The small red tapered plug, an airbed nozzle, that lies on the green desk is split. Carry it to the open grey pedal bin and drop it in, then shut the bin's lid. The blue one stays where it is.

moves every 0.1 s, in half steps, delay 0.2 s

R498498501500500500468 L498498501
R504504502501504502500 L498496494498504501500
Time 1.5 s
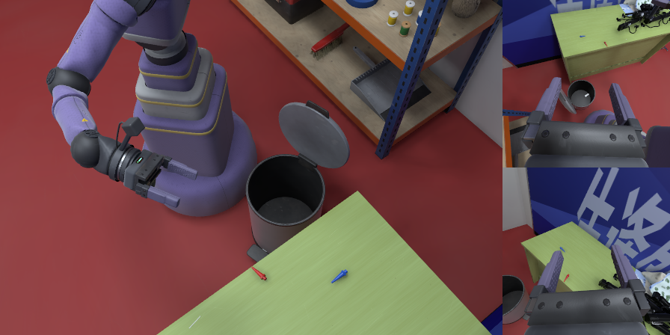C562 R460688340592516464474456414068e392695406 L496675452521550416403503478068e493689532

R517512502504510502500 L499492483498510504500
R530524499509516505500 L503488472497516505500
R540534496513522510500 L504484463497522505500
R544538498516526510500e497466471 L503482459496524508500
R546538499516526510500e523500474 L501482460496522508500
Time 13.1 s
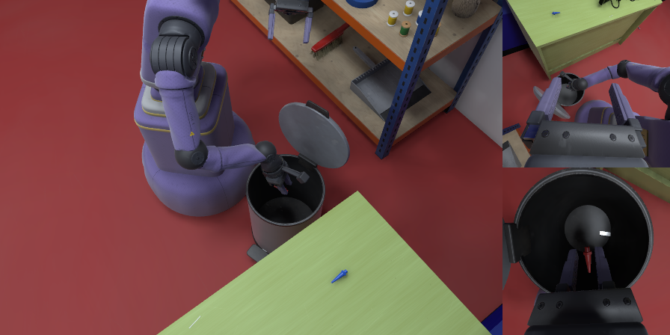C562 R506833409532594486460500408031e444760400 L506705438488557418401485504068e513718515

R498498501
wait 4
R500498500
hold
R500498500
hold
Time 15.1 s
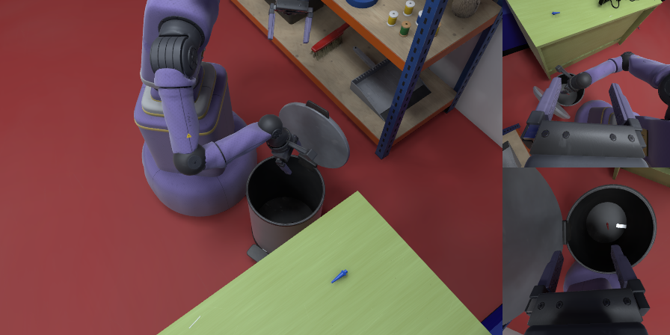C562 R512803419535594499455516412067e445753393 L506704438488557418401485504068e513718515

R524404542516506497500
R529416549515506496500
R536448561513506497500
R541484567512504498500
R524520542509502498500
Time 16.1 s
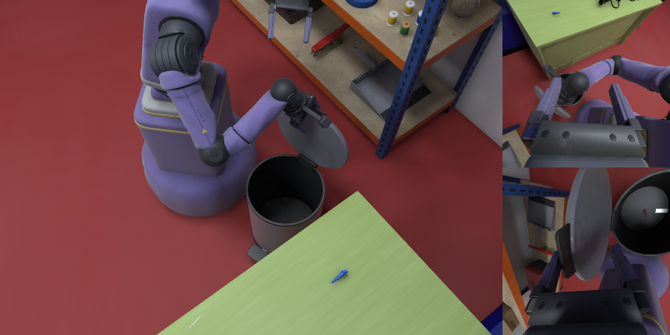C562 R521781435540590518448538423068e457755398 L506704438488557418401485504068e513718515

R437528425516504497500
R441538427514504499500
R447550432514506499500
R450562438516506497500
R455574444513506497500
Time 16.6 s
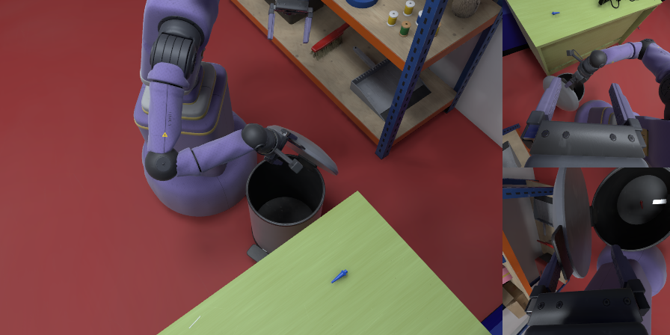C562 R504787414543585530447551432067e430739383 L506704438488557418401485504068e513718515

R461582449512506498500
R466590455513504500500
R473590463514504499500
R478584476512504498500
R483576485509502498500
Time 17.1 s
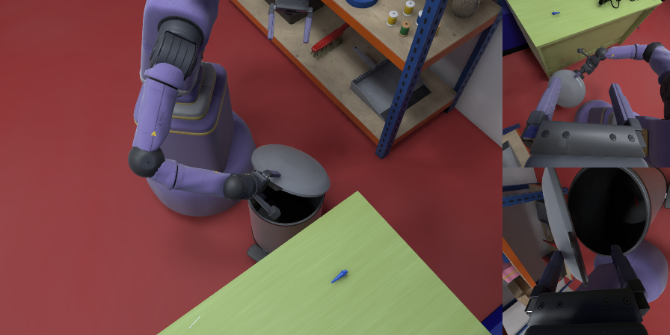C562 R493808397548578540446562444067e423742387 L506704438488557418401485504068e513718515

R487566490
R491558495501500502500
R494544499
R497528503
R498516504
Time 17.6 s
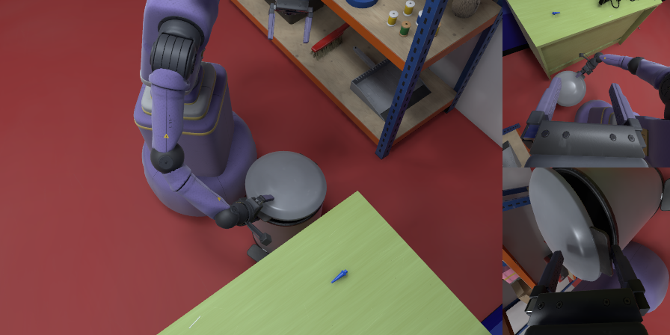C562 R489829391550574545445567450068e432756397 L506704438488557418401485504068e513718515

R499508506
R501506504
R500508503
R500508503
R500506503
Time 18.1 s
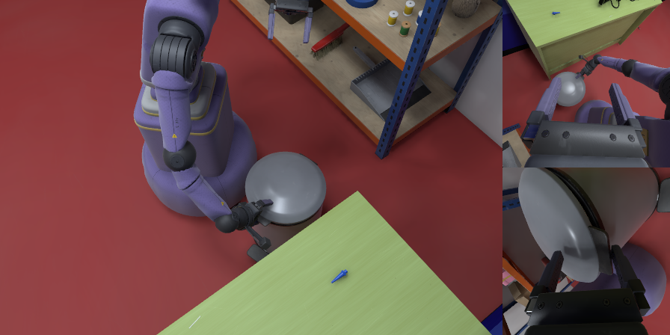C562 R488834391549575545445567450068e438759399 L506704438488557418401485504068e513718515

R500506503
R500508503
R498506501
R496504498e534500504
R487494490
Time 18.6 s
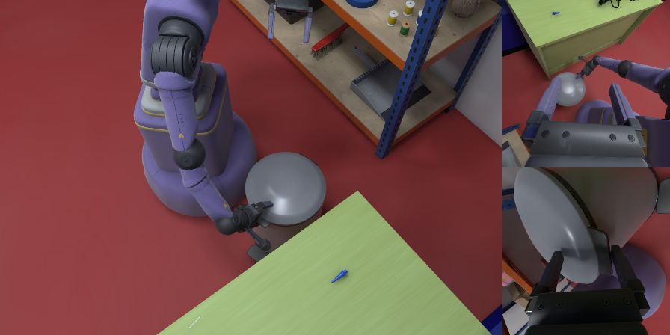C562 R488837391549574545445567450067e444759400 L506704438488557418401485504068e513718515

R478482479
R474466477
R476452483
R482436491
R487420497
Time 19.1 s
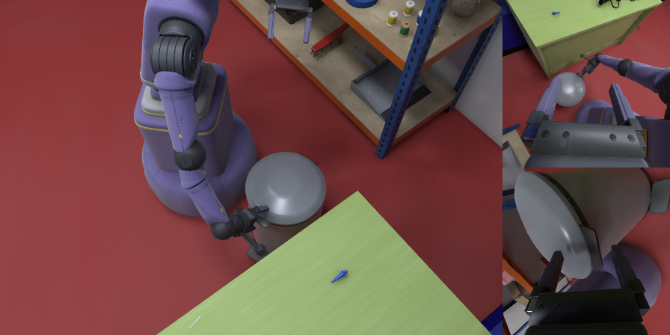C562 R484835386549575545445567450067e441758398 L506704438488557418401485504068e513718515

R491420505
R495438507
R497460505
hold
R500494503
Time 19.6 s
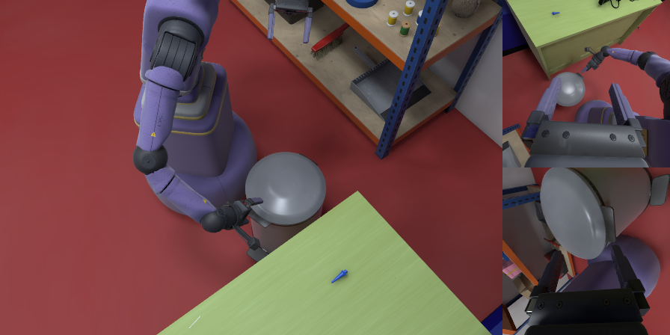C562 R481817385549575544445566449067e421748392 L506704438488557418401485504068e513718515

hold
hold
hold
hold
hold
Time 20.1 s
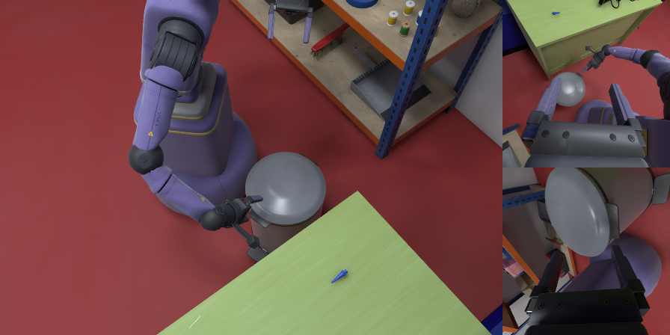C562 R481815385549575545445567450067e420746391 L506704438488557418401485504068e513718515

hold
hold
hold
hold
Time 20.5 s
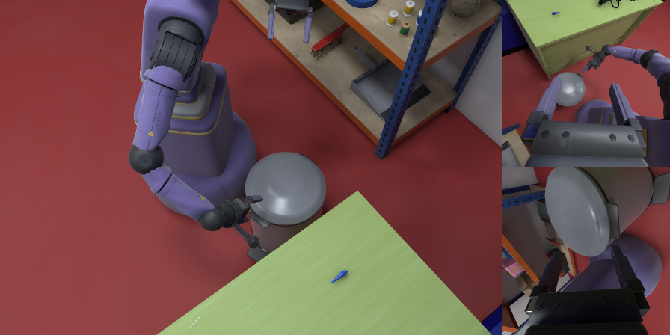C562 R481815385549575545445567450067e420746391 L506704438488557418401485504068e513718515

hold
hold
hold
hold
hold
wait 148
done
